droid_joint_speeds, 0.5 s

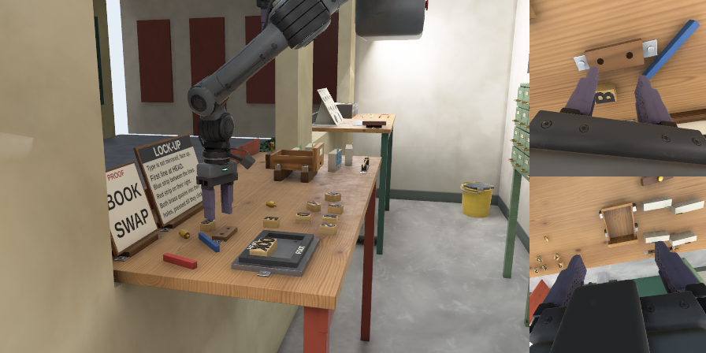R joints -30 139 41 111 -73 38 147, 446 -294 551, 0 0 -100, 0 -100 0, 94. L joints 32 63 -66 86 -57 -21 79, 370 433 62, 0 0 -100, 38 93 0, 50. Torso joints 731. Base. Camera -73 1505 395, 28 -94 -21, -96 -29 -1

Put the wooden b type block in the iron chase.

[0.00, 0.00, 0.00, 0.00, 0.00, 0.00, 0.00, 0.00, 0.10, -0.28, 0.12, -0.26, -0.18, -0.10, 0.65, 0.47, 0.000, 0.000, 0.000, 0.000]
